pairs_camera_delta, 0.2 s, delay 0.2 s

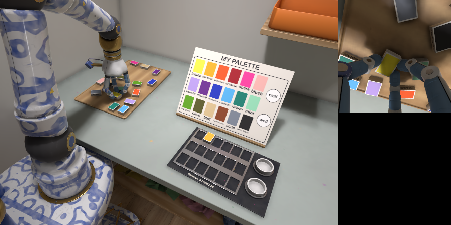R -200 -81 880, -3 76 65, 51 -54 66, 22, tips 0 -32 147, 11 6 147, -11 7 147. Base. Camera 540, 4 -77 -64

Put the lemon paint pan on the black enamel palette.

position x=-13 y=-14 z=-1 grip=-15 thumb thumb_x=+0 thumb_y=+6 thumb_z=-2 index index_x=-1 index_y=-4 index_z=-1 middle middle_x=+2 middle_y=-4 middle_z=-2
